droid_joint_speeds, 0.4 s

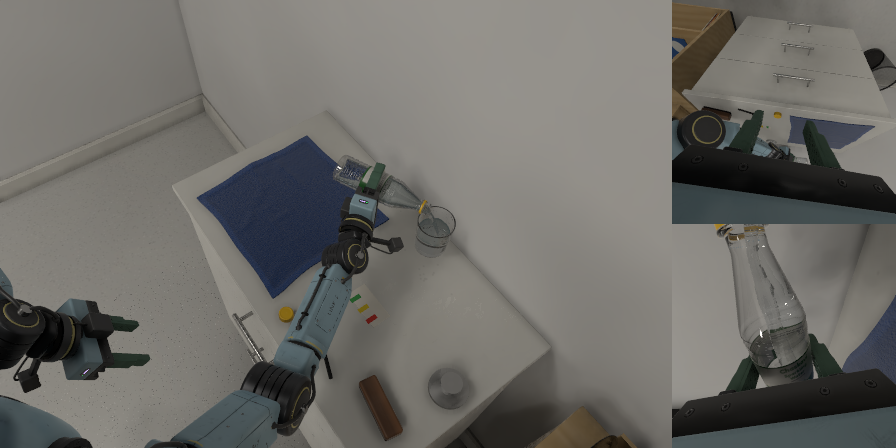R joints 35 13 4 53 -39 2 -42, 718 -416 121, 98 -18 0, 1 1 -100, 58. L joints 89 12 -101 137 48 -75 80, 264 -71 173, 34 -44 -83, 79 61 0, 55. Torso joints 338. Camera 10 -444 1006, 54 9 -83, 18 -98 1

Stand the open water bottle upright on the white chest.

[-0.01, 0.02, -0.03, -0.01, -0.04, -0.02, -0.03, 0.50, 0.00, 0.00, 0.00, 0.00, 0.00, 0.00, 0.00, 0.50, 0.000]
